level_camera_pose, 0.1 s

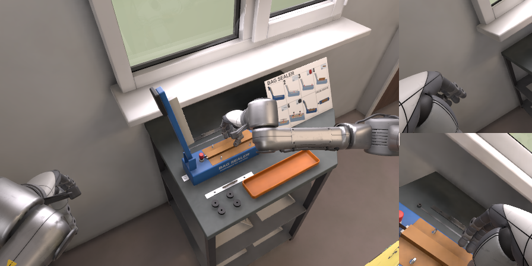R 77 687 600, -1 100 2, -47 -2 88, 30, tips 15 28 134, 25 74 135, 7 74 136, -11 44 71. L -323 535 284, 8 100 4, 47 0 -88, 104, tips 9 10 133, 25 -112 135, 6 -113 135, -11 -113 131. Base. Camera 1506, -4 73 68, 100 5 0
R519672400499600502453498588030t500500500i500500500m500500500r500500500 L419634321508600504547500412104t500500500i500500500m500500500r500500500 B500500500

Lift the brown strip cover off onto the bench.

R519673400499600502453498588030t500499501m500500499r500500499
